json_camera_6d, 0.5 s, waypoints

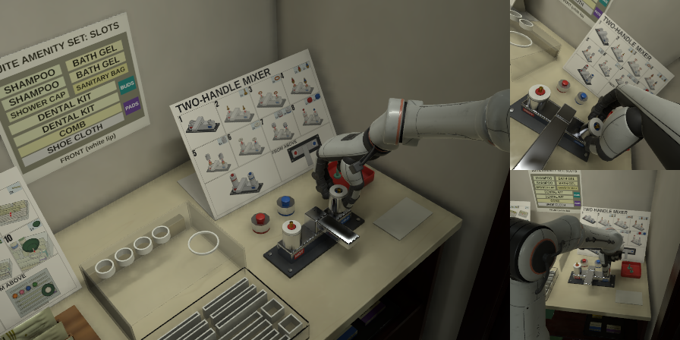R 192 58 1279, 6 77 63, -66 -45 61, 35, tips 21 37 176, 34 93 178, 9 94 178, -14 61 80, -31 59 72. Base. Camera 964, -6 -77 -64
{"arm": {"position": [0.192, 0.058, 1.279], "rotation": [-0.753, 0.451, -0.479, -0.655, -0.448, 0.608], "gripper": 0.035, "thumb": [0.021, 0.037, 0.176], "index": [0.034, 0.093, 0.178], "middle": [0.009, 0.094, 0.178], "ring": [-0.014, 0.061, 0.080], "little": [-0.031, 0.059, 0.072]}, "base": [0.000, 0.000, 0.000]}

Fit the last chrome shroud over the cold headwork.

{"arm": {"position": [0.191, 0.062, 1.278], "rotation": [-0.752, 0.452, -0.479, -0.656, -0.445, 0.610], "gripper": 0.020, "thumb": [0.022, 0.054, 0.172], "index": [0.033, 0.084, 0.176], "middle": [0.008, 0.086, 0.175], "ring": [-0.015, 0.061, 0.080], "little": [-0.030, 0.059, 0.073]}, "base": [0.000, 0.000, 0.000]}
